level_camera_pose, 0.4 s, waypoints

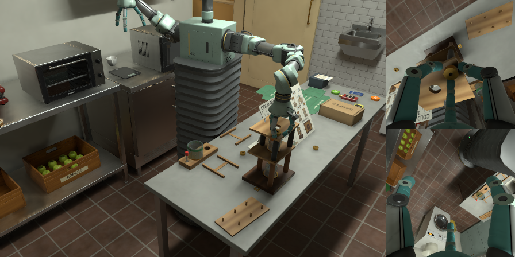R -332 394 1719, 0 100 0, 84 0 -54, 142, tips 0 -82 147, 71 41 147, -71 41 147. L 343 698 1151, 0 100 0, -63 0 -77, 35, tips 0 25 147, 23 -13 147, -22 -13 146. Base. Camera 1001, 0 51 86, 100 1 0
R417599680500600500584500446142t500500500i500500500m500500500 L586675538500600500437500423035t500500500i500500500m500500500 B500500500

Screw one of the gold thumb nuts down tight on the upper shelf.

L586674538501600500531500405036
